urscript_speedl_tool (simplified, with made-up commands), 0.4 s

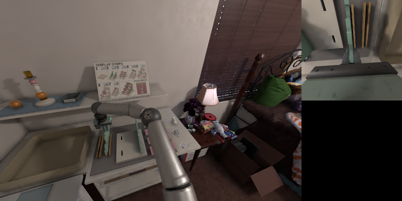R -340 580 549, -4 99 14, -96 -1 -26, 9. Camera 743, 0 51 86, 100 0 0

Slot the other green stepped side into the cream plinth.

speedl(in_tool([0.055, -0.202, 0.053, 0.00, 0.00, 0.00]), a=5)
rq_move(255)
